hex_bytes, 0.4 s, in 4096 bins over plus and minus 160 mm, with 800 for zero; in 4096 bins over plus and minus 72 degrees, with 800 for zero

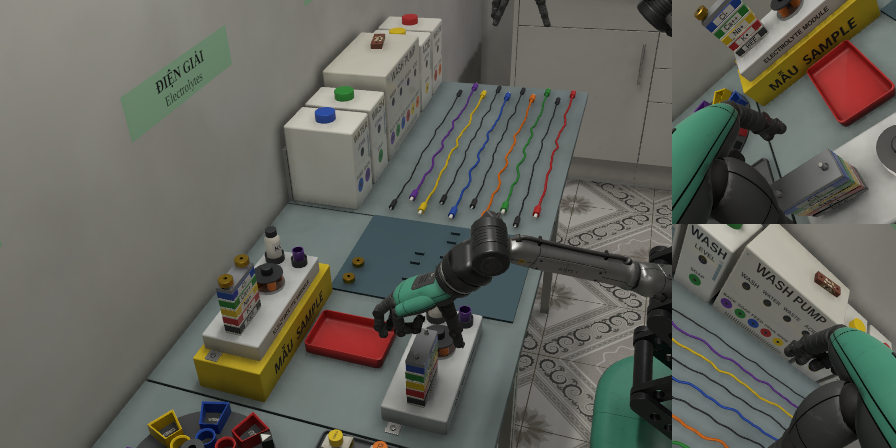R 389 590 1679, 0 100 0, -94 0 35, 96, tips 15 -12 123, 21 106 124, 4 106 125, -13 107 122, -28 104 102. L 66 772 829, 1 100 -1, 93 -1 -37, 96, tips 15 12 123, 23 -103 125, 6 -105 125, -10 -40 66, -22 -40 59. Base. Camera 929, -5 56 83, 100 8 0

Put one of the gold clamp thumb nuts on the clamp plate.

8008008008008008000008008008008008008008008008008008008008008008008C377678D80080080035780471D8127FD8B481B800895804800800800800800800800800800
